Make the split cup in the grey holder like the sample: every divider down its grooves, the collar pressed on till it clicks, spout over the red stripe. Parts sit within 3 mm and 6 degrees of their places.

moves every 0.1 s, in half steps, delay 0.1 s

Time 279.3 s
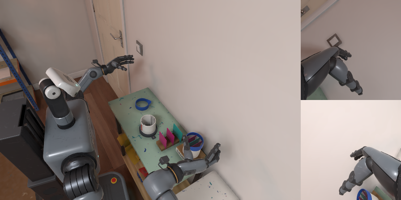C545 R552648341534502594594501466096t517487622i529606624m506607625r482607621e473720273 L471659487596491474475506403096t517513622i529394624m506393625r482393621e363722437

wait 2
Rr501490501
Rr504458495
Rr505437468
Rr503449449
Rr501478455
Rr500497477
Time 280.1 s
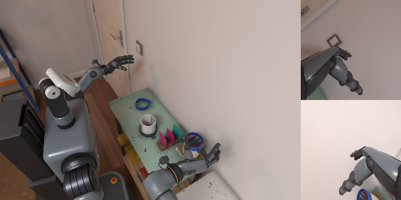C545 R551648341534502594594501466096t517487622i529606624m506607625r487543591e473720273 L471659487596492474475506403096t517513622i529394624m506393625r482393621e363722437

Rr500500492
Rr500500497
R500498500 L500498500
R500490500e500490500 L500490500e500490500
R500480500e500480500 L500480500e500480500
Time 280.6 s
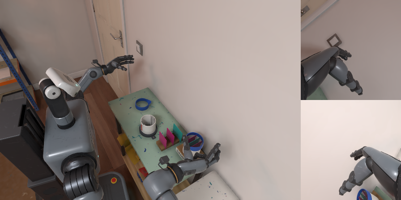C545 R551648341534502594594501466096t517487622i529606624m506607625r487540567e473720273 L471659487596491474475506403096t517513622i529394624m506393625r482393621e363722437

R500472500e497472500 L500472500e500472497
R500466500e497464500 L500466500e500464497
R500458500e500458500 L500456500e500458500
R500450500e507452498 L500450500e499454507
R500448500e510452498 L500448500e499454510
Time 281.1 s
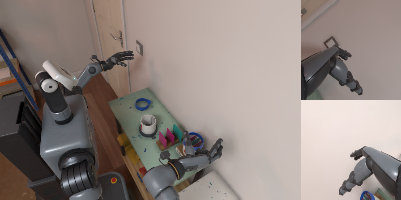C545 R552639341534502594594501466096t517487622i529606624m506607625r487540567e473712273 L471650487596491474475506403096t517513622i529394624m506393625r482393621e363714437

R500450500e507454498 L500450500e499456507
R500456500e503458500 L500456500e500458503
R499462499e497460500 L499462499e500460497
R499460499e497460500 L499460499e500460497
R500456500e500458500 L500456500e500458500
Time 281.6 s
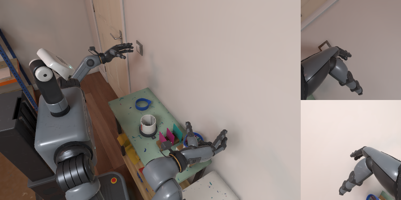C545 R552627341534502594594501466096t517487622i529606624m506607625r487540567e474700273 L471638487596492474475506403096t517513622i529394624m506393625r482393621e363702439

R500458500e499458501 L500458500e501458499
R500460500e499458501 L500460500e501458499
R500460500e497460500 L500460500e500460497
R500458500e500458500 L500458500e500458500
R500456500e501456499 L500456500e500458503
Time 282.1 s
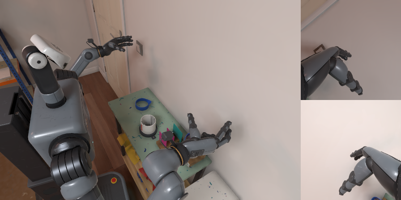C545 R552615341534502594594501466096t517487622i529606624m506607625r487540567e474689273 L471627487596492474475506403096t517513622i529394624m506393625r482393621e363691438

R500458500e500458500 L500458500e499458501
R500458500e500460500 L500458500e500458500
R500462500e497460500 L500460500e500460497
R500460500e497460500 L500460500e500460497
R500458500e500458500 L500458500e500458500
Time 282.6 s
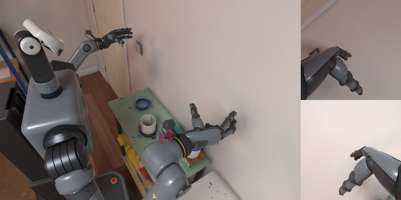C545 R552604341534502594594501466096t517487622i529606624m506607625r487540567e474677273 L471615487596492474475506403096t517513622i529394624m506393625r482393621e363680439

R500458500e500458500 L500458500e500458500
R500458500e500458500 L500458500e500458500
R500458500e500458500 L500458500e500458500
R500458500e500458500 L500458500e500458500
R500458500e500460500 L500458500e500458500
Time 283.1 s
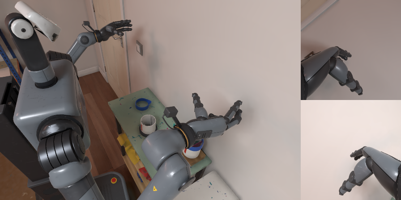C545 R552593341534502594594501466096t517487622i529606624m506607625r487540567e474666273 L471604487596492474475506403096t517513622i529394624m506393625r482393621e363668439

R500460500e497460500 L500462500e501460496
R500468500e490464502 L500468500e499462489
R500478500e489474503 L500478500e499470489
R499488499e494486500 L500488500e500484494
hold
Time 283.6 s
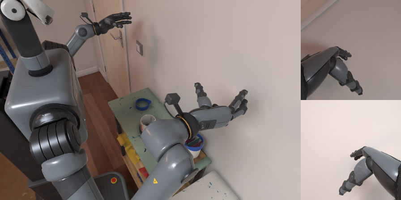C545 R552584341534502594594501466096t517487622i529606624m506607625r487540567e473656273 L471595487596491474475506403096t517513622i529394624m506393625r482393621e363658437

L500498500
hold
hold
R500498500
R499502501t500504501i500496501m500496500
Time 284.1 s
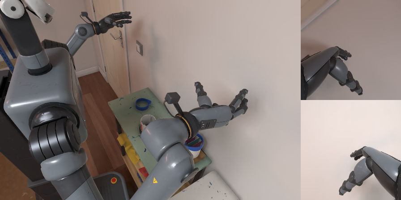C545 R552583341534502594594501466096t517487622i529606624m506607625r487540567e473656273 L471594487596492474475506403096t517513622i529394624m506393625r482393621e363657437

R496512507t500510502i499491501m500490500
R494516510t500510501i499489501m500488500
Rt500511501i499488500m500488500
R499502501t500512500i499489500m500488500
Rt500511500i499489500m500488500
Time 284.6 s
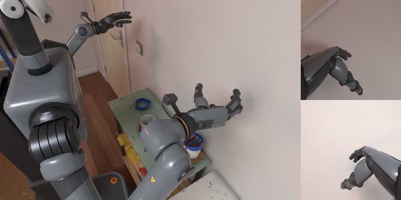C545 R551586342534502594594501466075t517500624i528591625m506593625r487540567e471657274 L471594487596491474475506403096t517513622i529394624m506393625r482393621e363657437

Rt500511500i499489500m500488500
Rt500512500i499489500m500488500
Rt500511500i499488500m500488500
Rt500509500i499488500m500488500
R498496506503498500500t500509500m500490500
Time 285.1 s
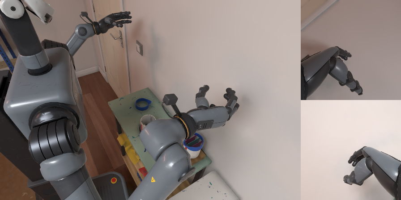C545 R551586342534502594594501466039t517518624i526573625m506573625r487540567e471657274 L471594487596492474475506403096t517513622i529394624m506393625r482393621e363657437

R491490516510492501500t500510500i499494500m500495500
R483484531517484505500t500504499i500496499m500497499e506498503
R477478544526478507500t500500499i500498500m500499500e510494498
R468470554535470509500t500501500i500499500e513494501
R460464560542462516500t501513497i500494498m500494498r500500498e517496505
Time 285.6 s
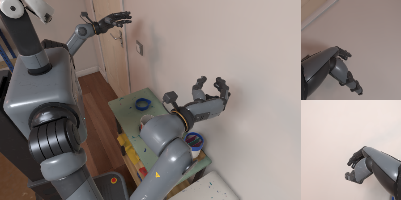C545 R546581350522488597597509479023t517526623i525565625m506565624r487540567e472656274 L471594487596492474475506403096t517513622i529394624m506393625r482393621e363657437

R454456564549456523500t500499500i500499500m500499500r500500499e520492507
R450452562556452531500t500499500r500500501e523492507
R449450557560446540500t500506499i500498500m500497499r500500499e525492509
R455450551567442551500t500500501i500502500m500501500r500500501e526492510
R467454543567440563500i500502500e526488510
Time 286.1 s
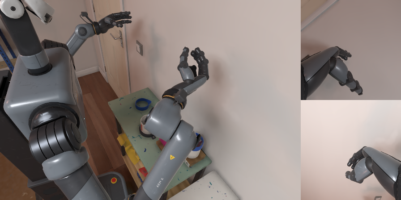C545 R533566365491442581588533533013t517533622i525562624m506562624r487540566e478655276 L471594487596492474475506403096t517513622i529394624m506393625r482393621e363657437

R485462538568436577500m500503501e528488511
R508476534566436588500e529486513
R532498536562436601500e529486513
R554526545560440613500e529486513
R571560555555446624500e530484511
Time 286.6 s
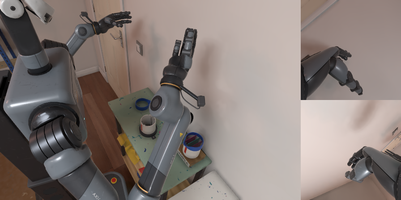C545 R536559374525408531516535592019t517529624i525565624m506564624r487540567e486651279 L471594487596491474475506403096t517513622i529394624m506393625r482393621e363657437

R582600568547454633500e529480510
R578638581542460639500e531478514
R561670597535470641500e535480523
R528682610529480639500e542482540
R489682621522488629500e547482555
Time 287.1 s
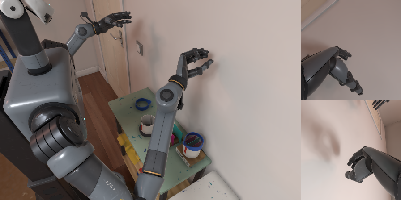C545 R556597396595482526470475592019t517529624i525565624m506564624r487540567e494647284 L471594487596492474475506403096t517513622i529394624m506393625r482393621e363657437

R456678622514496617500e546480565
R430674609506506607500e545476570
R413670586496514598500e541472571
R407668559488522586500e537470570
R410660532480530571500e534466567
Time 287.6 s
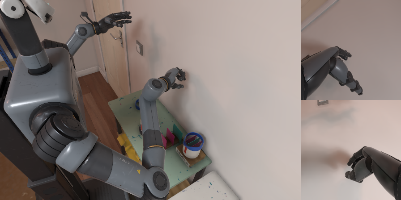C545 R539648425568569523514457589019t517529624i525565624m506565624r487540567e505642301 L471594487596492474475506403096t517513622i529394624m506393625r482393621e363657437

R419646503475536555500e528466565
R431632481471540541500e522466560
R445616462470542527500e519464557
R460596451471542514500e516464554
R476578446475540504500e511468550
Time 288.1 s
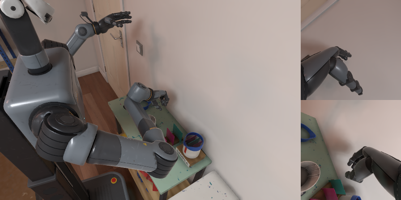C545 R519685420537591484557491582019t517529624i525565624m506565624r487540567e512633318 L471594487596491474475506403096t517513622i529394624m506393625r482393621e363657437

R487558446477536496500e508470545
R496542448478530491500e505472542
R502530453481526488500e504474538
R508520461485522487500e502478531
R510512468489516488500e501482523
